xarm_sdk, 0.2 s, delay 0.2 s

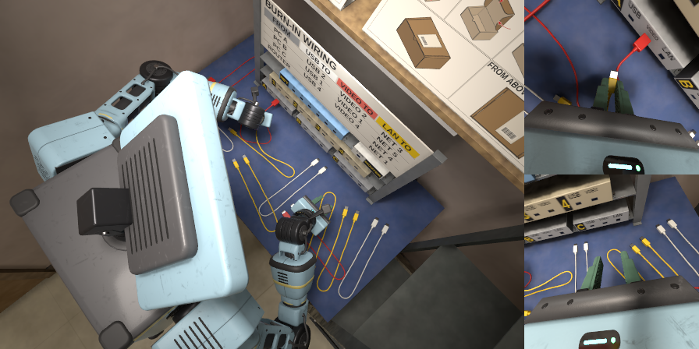R 454 -203 144, 76 -1 -65, 1 -100 2, 33. L 519 197 67, 36 24 -90, 56 -83 0, 13. Base. Camera 168 -220 1166, 19 21 -96, 76 -65 0
right.set_servo_cartesian([453.9, -202.7, 144.3, 178.6, -49.1, 1.5])
right.set_gripper_position(255)
left.set_servo_cartesian([518.8, 197.2, 67.1, 179.9, -25.6, 34.2])
left.set_gripper_position(99)
base.move(0.0, 0.0, 0.0)

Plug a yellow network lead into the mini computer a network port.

right.set_servo_cartesian([453.9, -202.7, 144.4, 178.6, -49.2, 1.5])
left.set_servo_cartesian([554.5, 171.9, 60.2, 180.0, -25.6, 4.0])
left.set_gripper_position(0)
base.move(-0.1, 0.0, 0.0)
